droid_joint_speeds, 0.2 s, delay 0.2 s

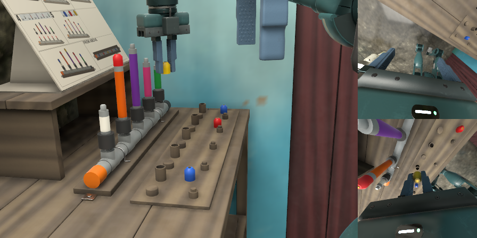R joints 111 54 -103 97 -77 92 -77, 471 -283 211, 0 0 -100, -88 -48 0, 21. L joints 128 54 -98 112 -60 102 -120, 368 224 321, 0 0 -100, 0 -100 0, 110. Torso joints 359. Base. Camera 453 629 365, -1 -96 -29, -100 2 -4

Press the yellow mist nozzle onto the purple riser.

[0.11, -0.27, 0.11, -0.86, 0.02, 0.37, -0.54, 1.00, 0.00, 0.00, 0.00, 0.00, 0.00, 0.00, 0.00, 0.00, 0.000, 0.000, 0.000, 0.00]
